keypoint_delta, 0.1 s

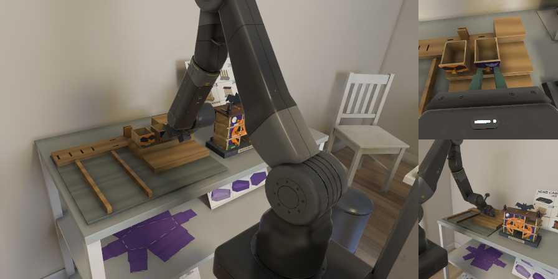R -112 468 931, -47 64 61, 79 0 62, 25. Base. Camera 547, 3 45 89, 100 -7 0

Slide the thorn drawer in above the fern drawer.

R499502502506500505495500497 B500500500
